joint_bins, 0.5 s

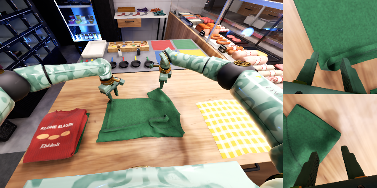R joints 87 21 -95 59 -122 94 -64, 599 -179 871, -2 -2 -100, 96 -26 -1, 41. L joints 90 28 -101 82 119 -90 -43, 517 141 871, -10 -5 -99, -84 54 6, 40. Torso joints 321. Base. Head -4 52. Camera 148 -5 1350, 62 -4 -78, -7 -100 0

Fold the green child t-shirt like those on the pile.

123 119 127 116 129 114 102 95 130 126 113 125 113 149 189 93 129 128 128 128 128 128
